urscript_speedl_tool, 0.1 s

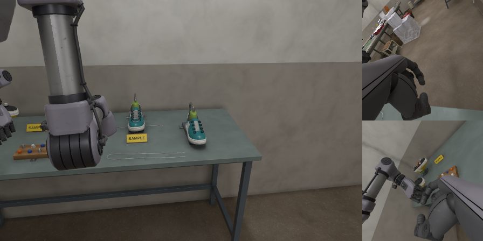R -458 415 789, -93 0 -37, -34 36 87, 10, tips 16 29 109, 22 64 110, 5 43 75, -11 40 66, -27 37 60. L -672 533 880, 0 100 8, -63 -6 77, 7, tips 16 -31 108, 22 -61 109, 5 -44 74, -11 -40 66, -27 -37 59. Base. Camera 1496, 1 43 90, 100 -3 0

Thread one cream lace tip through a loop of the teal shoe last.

speedl(in_tool([0.000, 0.000, 0.000, 0.00, 0.00, 0.00]), a=5) # right
rq_move(228) # right
set_thumb([0.000, 0.000, 0.000]) # right
set_index([0.000, 0.000, 0.000]) # right
set_middle([0.000, 0.000, 0.000]) # right
set_ring([0.000, 0.000, 0.000]) # right
set_little([0.000, 0.000, 0.000]) # right
speedl(in_tool([0.000, 0.000, 0.000, 0.00, 0.00, 0.00]), a=5) # left
rq_move(236) # left
set_thumb([0.000, 0.000, 0.000]) # left
set_index([0.000, 0.000, 0.000]) # left
set_middle([0.000, 0.000, 0.000]) # left
set_ring([0.000, 0.000, 0.000]) # left
set_little([0.000, 0.000, 0.000]) # left
set_base([0.065, -0.161, -0.10])
